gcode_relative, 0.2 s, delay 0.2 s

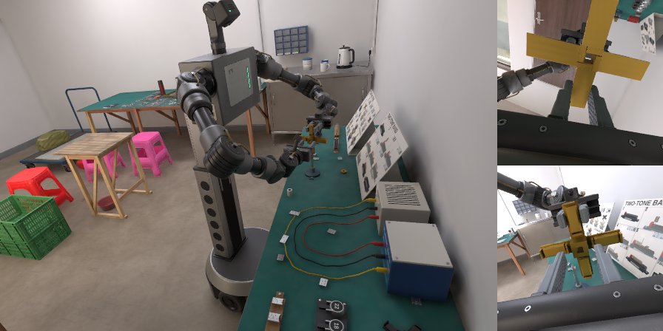R 441 -23 264, 9 100 -1, 100 -9 0, 42. L 445 24 311, -8 -100 0, 100 -8 0, 24. Base. Camera 809 -1102 780, -47 75 -46, 87 47 -13

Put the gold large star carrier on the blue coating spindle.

T1 G91 G1 X0.1 Y3.7 Z-0.1
T2 G91 G1 X0.0 Y0.0 Z0.0 A0.0 B0.0 C0.0 S0.0
